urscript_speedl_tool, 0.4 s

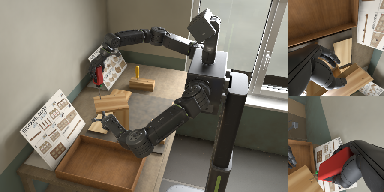R -234 834 1344, -1 100 -5, -83 -3 -55, 32, tips -1 19 102, 23 61 105, 8 67 106, -11 65 103, -23 61 92. L -210 1044 1252, -26 0 97, 0 -100 0, 34, tips 13 -16 104, 20 -62 106, 6 -63 105, -8 -34 55, -18 -33 50. Base. Camera 2134, 1 58 81, 100 -2 0

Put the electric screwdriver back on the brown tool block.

speedl(in_tool([0.003, -0.003, -0.001, 0.00, 0.00, 0.00]), a=5) # right
rq_move(200) # right
set_thumb([0.002, 0.001, 0.001]) # right
set_index([-0.001, -0.004, 0.000]) # right
set_middle([0.000, 0.000, 0.000]) # right
set_ring([0.001, 0.003, 0.000]) # right
set_little([0.000, 0.000, 0.000]) # right
speedl(in_tool([-0.003, 0.002, -0.001, 0.00, 0.00, 0.00]), a=5) # left
rq_move(148) # left
set_thumb([0.000, 0.000, 0.000]) # left
set_index([0.000, 0.000, 0.000]) # left
set_middle([0.000, 0.000, 0.000]) # left
set_ring([0.000, 0.000, 0.000]) # left
set_little([0.000, 0.000, 0.000]) # left
set_base([-0.004, 0.000, 0.000])
